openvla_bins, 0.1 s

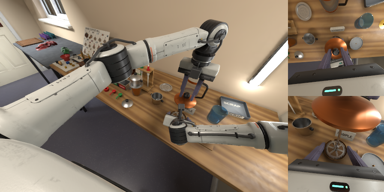R 200 120 612, 30 -4 95, 92 27 -28, 94. L 201 -1 492, 0 72 70, 85 37 -38, 39. Base. Camera 536, 0 -72 -70

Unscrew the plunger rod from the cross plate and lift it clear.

128 128 128 128 128 128 167 128 128 128 128 159 159 77 128 128 128
